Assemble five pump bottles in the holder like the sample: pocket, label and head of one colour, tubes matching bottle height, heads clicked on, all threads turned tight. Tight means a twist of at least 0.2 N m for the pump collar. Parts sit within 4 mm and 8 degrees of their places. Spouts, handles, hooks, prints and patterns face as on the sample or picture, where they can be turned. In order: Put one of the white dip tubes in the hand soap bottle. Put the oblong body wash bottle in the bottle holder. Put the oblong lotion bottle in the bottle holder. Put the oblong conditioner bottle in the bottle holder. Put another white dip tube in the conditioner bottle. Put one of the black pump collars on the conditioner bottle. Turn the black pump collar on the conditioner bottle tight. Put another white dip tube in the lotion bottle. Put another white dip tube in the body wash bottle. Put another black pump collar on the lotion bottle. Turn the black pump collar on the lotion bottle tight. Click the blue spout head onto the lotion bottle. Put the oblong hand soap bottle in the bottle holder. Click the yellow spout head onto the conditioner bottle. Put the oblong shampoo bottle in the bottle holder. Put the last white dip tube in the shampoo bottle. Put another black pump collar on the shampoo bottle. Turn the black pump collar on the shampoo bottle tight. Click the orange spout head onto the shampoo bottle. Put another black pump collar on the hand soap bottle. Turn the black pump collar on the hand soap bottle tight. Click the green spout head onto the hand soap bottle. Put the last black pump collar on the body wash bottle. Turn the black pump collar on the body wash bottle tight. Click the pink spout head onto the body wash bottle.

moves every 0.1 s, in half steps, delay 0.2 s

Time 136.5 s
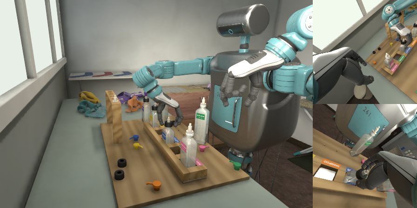C516 R515579446500600500600500499041t515519624i524575625m506575625e512530508 L554535374499598521600500503025t515481624i515426625m507456574e641522353

R500500500500506500500i500496500m500495500
R500500500500508500500t500504500i500496500m501495500
R500500500500512500500t500503500i500496500m501495500
R500500500500520500500t500503500i500496500m500495500
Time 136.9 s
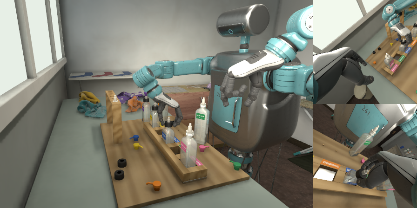C516 R515579445500600500600500496033t515523624i524571625m506570625e511530509 L554535374499598521600500503025t515481624i515426625m507456574e641522353

R498500499500542500500t500499500i500501500m500495500
R498502499500566500500t500503500i500499500m500499500e478498569
R497502501500590500500t501511498i499495499m500496498
R499500502500604500500t502519495i499491498m499494497
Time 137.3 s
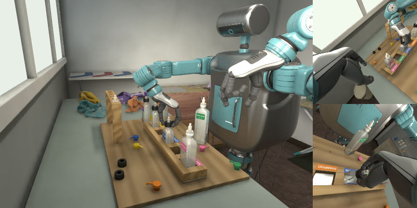C516 R515579445499600500596501474029t515523624i524569625m507566626e509531514 L554535374499598521600500503025t515481624i515426625m507456574e641522353

R499500502498610499500t503519494i499491497m499492496e486472597
R500500500498608499500t503519495i499489498m499491497e493444574
R500500500498596499500i499489497m500491497
R502500501498582499500e505432527
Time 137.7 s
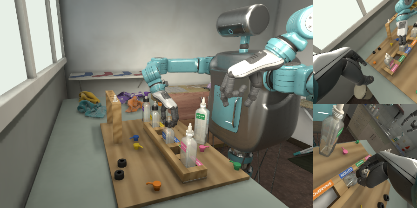C516 R514579446499600501553501415025t515527624i524568625m506565625e505528533 L554535374499598521600500503025t515481624i515426625m507456574e641522353

R502502501499576497500m500492497e506446513
R502502501501576498500e501490503
R500502500500578500500e497520497
R498502499498584499500
